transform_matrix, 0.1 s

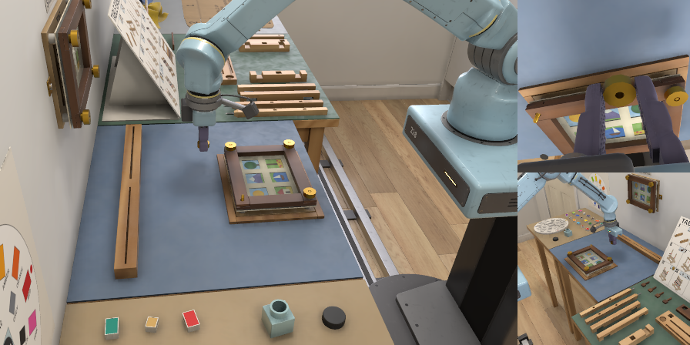R 657 -4 97, 1 0 -100, -1 -100 0, 24. Base. Camera 718 887 640, -16 -81 -56, -99 16 6
matrix: 1.000 -0.010 0.008 0.657 -0.010 -1.000 0.000 -0.004 0.008 0.000 -1.000 0.097; gripper: 0.024
base: 0.000 0.000 0.000

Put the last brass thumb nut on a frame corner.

matrix: 0.976 0.216 0.004 0.629 0.216 -0.976 -0.006 0.042 0.003 0.007 -1.000 0.097; gripper: 0.018
base: 0.000 0.000 0.001
